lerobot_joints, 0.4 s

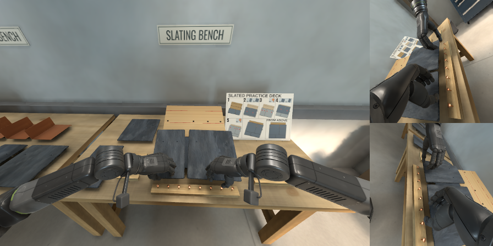R joints 74 54 -70 128 69 -62 13, 407 -104 881, 7 0 -100, 52 85 4, 32, tips 15 24 124, 21 71 125, 4 71 125, -12 71 122, -28 72 110. L joints 59 55 -57 129 66 -55 -4, 422 103 882, 26 -10 -96, -36 91 -19, 32, tips 15 -23 124, 21 -70 126, 4 -70 125, -12 -71 121, -27 -73 109. Torso joints 225. Base. Head 3 28. Camera 138 5 1330, 83 5 -56, 5 -100 -1
{"right_j1.pos": 73.5, "right_j2.pos": 54.2, "right_j3.pos": -69.7, "right_j4.pos": 128.2, "right_j5.pos": 68.7, "right_j6.pos": -61.6, "right_j7.pos": 13.4, "right_grip.pos": 34, "right_thumb_x.pos": 15.1, "right_thumb_y.pos": 23.6, "right_thumb_z.pos": 124.2, "right_index_x.pos": 20.6, "right_index_y.pos": 70.8, "right_index_z.pos": 125.3, "right_middle_x.pos": 4.5, "right_middle_y.pos": 70.7, "right_middle_z.pos": 125.1, "right_ring_x.pos": -12.5, "right_ring_y.pos": 71.1, "right_ring_z.pos": 121.7, "right_little_x.pos": -27.6, "right_little_y.pos": 72.4, "right_little_z.pos": 109.6, "left_j1.pos": 59.0, "left_j2.pos": 55.5, "left_j3.pos": -56.9, "left_j4.pos": 128.8, "left_j5.pos": 65.8, "left_j6.pos": -54.7, "left_j7.pos": -4.0, "left_grip.pos": 34, "left_thumb_x.pos": 14.8, "left_thumb_y.pos": -22.9, "left_thumb_z.pos": 124.3, "left_index_x.pos": 20.7, "left_index_y.pos": -70.2, "left_index_z.pos": 125.6, "left_middle_x.pos": 3.7, "left_middle_y.pos": -70.4, "left_middle_z.pos": 125.2, "left_ring_x.pos": -12.2, "left_ring_y.pos": -71.3, "left_ring_z.pos": 121.1, "left_little_x.pos": -27.5, "left_little_y.pos": -72.9, "left_little_z.pos": 108.9, "t1.pos": 224.9, "forward.pos": 0.0, "left.pos": 0.0, "turn_left.pos": 0.0, "pan.pos": 2.9, "tilt.pos": 28.0}

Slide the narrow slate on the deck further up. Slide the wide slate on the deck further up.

{"right_j1.pos": 75.6, "right_j2.pos": 53.9, "right_j3.pos": -71.1, "right_j4.pos": 123.3, "right_j5.pos": 82.5, "right_j6.pos": -59.3, "right_j7.pos": -12.0, "right_grip.pos": 34, "right_thumb_x.pos": 15.0, "right_thumb_y.pos": 23.6, "right_thumb_z.pos": 124.2, "right_index_x.pos": 20.4, "right_index_y.pos": 71.1, "right_index_z.pos": 125.0, "right_middle_x.pos": 4.5, "right_middle_y.pos": 71.2, "right_middle_z.pos": 125.1, "right_ring_x.pos": -12.5, "right_ring_y.pos": 71.4, "right_ring_z.pos": 121.9, "right_little_x.pos": -27.6, "right_little_y.pos": 72.5, "right_little_z.pos": 109.6, "left_j1.pos": 64.7, "left_j2.pos": 52.6, "left_j3.pos": -59.0, "left_j4.pos": 124.3, "left_j5.pos": 79.9, "left_j6.pos": -62.2, "left_j7.pos": -18.8, "left_grip.pos": 34, "left_thumb_x.pos": 15.4, "left_thumb_y.pos": -22.7, "left_thumb_z.pos": 123.9, "left_index_x.pos": 20.7, "left_index_y.pos": -70.2, "left_index_z.pos": 125.6, "left_middle_x.pos": 3.7, "left_middle_y.pos": -70.5, "left_middle_z.pos": 125.3, "left_ring_x.pos": -12.7, "left_ring_y.pos": -71.8, "left_ring_z.pos": 121.4, "left_little_x.pos": -27.4, "left_little_y.pos": -73.0, "left_little_z.pos": 108.9, "t1.pos": 224.8, "forward.pos": 0.0, "left.pos": -0.1, "turn_left.pos": 0.0, "pan.pos": 2.9, "tilt.pos": 28.0}
